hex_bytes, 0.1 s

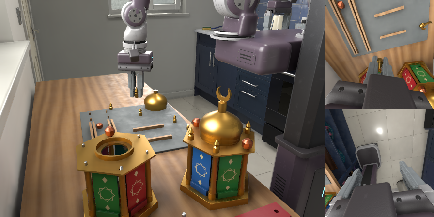R 506 136 1222, 0 100 0, 92 0 39, 94. L -79 265 756, -1 100 1, 99 1 -12, 13. Base. Camera 464, 0 39 92, 100 0 0

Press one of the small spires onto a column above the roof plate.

8008008008008008000006DF83679F800800800FEF800800800
